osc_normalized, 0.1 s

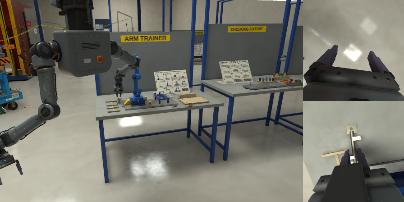R 425 -643 829, 29 -20 -94, -61 -79 -2, 26. L 72 529 669, -42 -4 -91, 9 99 -8, 94. Base. Camera -1213 778 1456, 61 -73 -31, -77 -63 -2

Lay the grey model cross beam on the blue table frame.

[0.000, 0.004, -0.020, -0.007, 0.002, -0.008, 0.52, 0.000, 0.000, 0.000, 0.000, 0.000, 0.000, -1.00, 0.000, 0.000, 0.000]
